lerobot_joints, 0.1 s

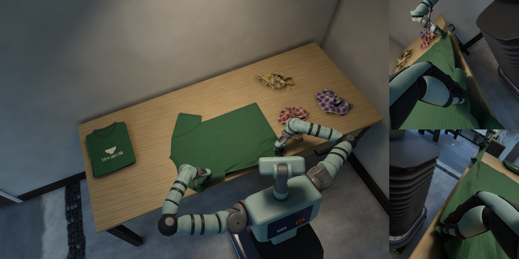R joints 45 77 -34 118 142 -88 -12, 375 -220 834, -34 0 -94, 6 100 -2, 0, tips 12 29 105, 18 41 105, 7 43 106. L joints -48 112 58 125 151 -61 -35, 363 256 913, -9 0 -100, -18 98 2, 0, tips 12 -30 106, 18 -43 106, 2 -43 106. Torso joints 152. Base. Camera -166 392 2394, 50 -11 -86, -36 -93 -9
{"right_j1.pos": 44.8, "right_j2.pos": 76.7, "right_j3.pos": -33.6, "right_j4.pos": 117.8, "right_j5.pos": 141.8, "right_j6.pos": -88.0, "right_j7.pos": -11.6, "right_grip.pos": 0, "right_thumb_x.pos": 12.4, "right_thumb_y.pos": 29.1, "right_thumb_z.pos": 105.0, "right_index_x.pos": 17.6, "right_index_y.pos": 40.9, "right_index_z.pos": 105.1, "right_middle_x.pos": 6.7, "right_middle_y.pos": 42.5, "right_middle_z.pos": 105.6, "left_j1.pos": -47.6, "left_j2.pos": 112.1, "left_j3.pos": 58.4, "left_j4.pos": 125.2, "left_j5.pos": 151.1, "left_j6.pos": -60.8, "left_j7.pos": -35.1, "left_grip.pos": 0, "left_thumb_x.pos": 11.7, "left_thumb_y.pos": -30.3, "left_thumb_z.pos": 105.7, "left_index_x.pos": 18.4, "left_index_y.pos": -42.9, "left_index_z.pos": 105.7, "left_middle_x.pos": 2.5, "left_middle_y.pos": -43.4, "left_middle_z.pos": 106.5, "t1.pos": 152.0, "forward.pos": 0.0, "left.pos": 0.0, "turn_left.pos": 0.0}

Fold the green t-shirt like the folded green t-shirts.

{"right_j1.pos": 43.3, "right_j2.pos": 77.6, "right_j3.pos": -32.5, "right_j4.pos": 119.6, "right_j5.pos": 140.9, "right_j6.pos": -86.7, "right_j7.pos": -12.3, "right_grip.pos": 1, "right_thumb_x.pos": 17.0, "right_thumb_y.pos": 62.4, "right_thumb_z.pos": 88.0, "right_index_x.pos": 15.5, "right_index_y.pos": 21.3, "right_index_z.pos": 94.2, "right_middle_x.pos": 3.9, "right_middle_y.pos": 31.2, "right_middle_z.pos": 99.4, "left_j1.pos": -47.4, "left_j2.pos": 111.4, "left_j3.pos": 58.4, "left_j4.pos": 126.1, "left_j5.pos": 150.5, "left_j6.pos": -60.8, "left_j7.pos": -34.6, "left_grip.pos": 0, "left_thumb_x.pos": 17.1, "left_thumb_y.pos": -65.8, "left_thumb_z.pos": 87.3, "left_index_x.pos": 14.9, "left_index_y.pos": -20.9, "left_index_z.pos": 93.8, "left_middle_x.pos": 4.6, "left_middle_y.pos": -30.5, "left_middle_z.pos": 99.2, "t1.pos": 152.1, "forward.pos": 0.1, "left.pos": 0.0, "turn_left.pos": 0.0}
